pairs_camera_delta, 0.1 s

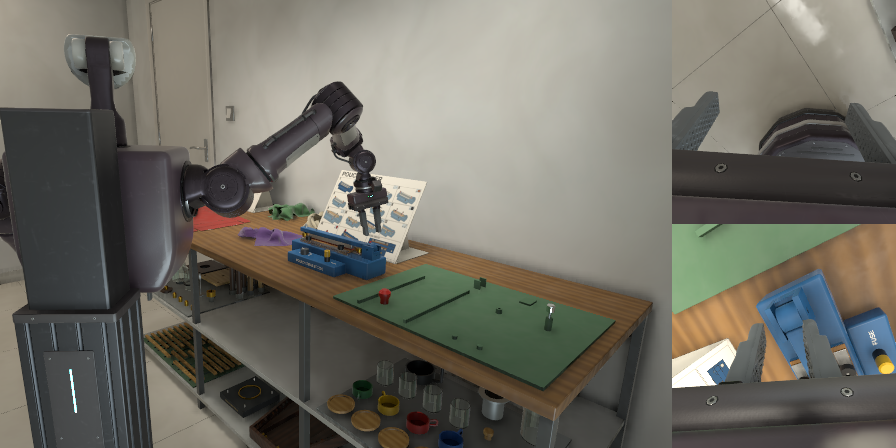R 108 18 1341, 16 96 24, -91 23 -35, 32. L -675 239 1470, -2 97 23, 100 0 7, 110. Base. Camera 1237, 2 -97 -23

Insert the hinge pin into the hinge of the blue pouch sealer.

R: position x=+25 y=+11 z=-26 rotation rx=+1.7 ry=+8.9 rz=-1.7 | L: position x=+0 y=+0 z=+0 rotation rx=+0.0 ry=+0.0 rz=+0.1 | base forward=+0 left=+0 turn_left=+0.0
